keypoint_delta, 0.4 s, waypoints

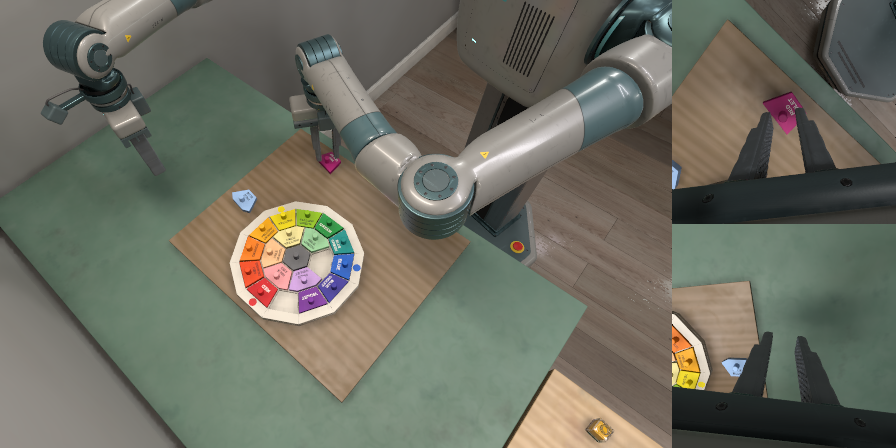R -384 650 521, 0 100 0, -57 0 82, 29. L -45 759 625, 0 100 0, 98 0 17, 30. Base. Camera 808, -3 87 50, 100 3 0

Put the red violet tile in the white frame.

R500500500 L500517500471500494529499504 B500500500
